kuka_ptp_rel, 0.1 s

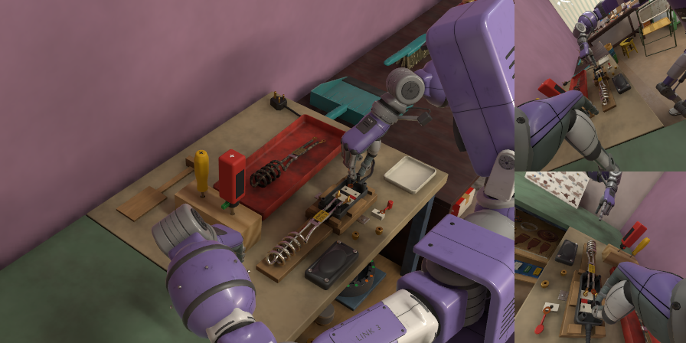R joints 122 62 -93 114 106 -52 -25, 466 -133 934, 0 4 -100, 31 95 4, 1, tips 15 35 124, 17 57 126, 6 45 63, -10 43 56. L joints 113 82 -73 102 122 -78 -58, 435 324 983, 1 0 -100, -23 97 0, 66, tips 15 8 124, 16 -102 125, 6 -43 74, -10 -40 66. Torso joints 372. Base. Camera -154 909 1926, 51 -57 -64, -74 -68 2

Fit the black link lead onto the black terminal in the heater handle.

R: PTP_REL {A1 -0.50, A2 -1.22, A3 0.01, A4 -1.25, A5 -0.24, A6 0.29, A7 -0.13}
R: GRIP(0.0)
L: PTP_REL {A1 -0.02, A2 -0.03, A3 -0.01, A4 -0.08, A5 0.01, A6 -0.01, A7 -0.05}
L: GRIP(65.7)
